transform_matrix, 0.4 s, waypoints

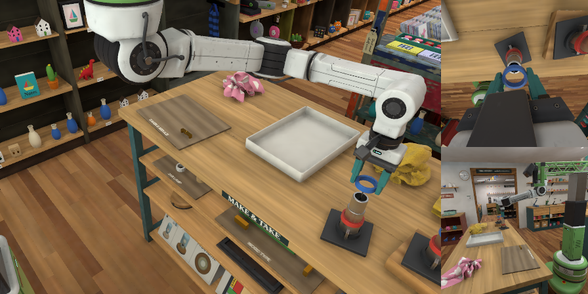R 751 -343 190, 0 0 -100, 26 -97 0, 51. Base. Camera 86 -628 757, 48 63 -61, 82 -58 4
matrix: 0.966 0.258 -0.001 0.751 0.258 -0.966 -0.003 -0.343 -0.002 0.002 -1.000 0.190; gripper: 0.051
base: 0.000 0.000 0.000

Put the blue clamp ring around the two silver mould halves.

matrix: 0.966 0.258 -0.002 0.750 0.258 -0.966 -0.002 -0.343 -0.002 0.002 -1.000 0.159; gripper: 0.043
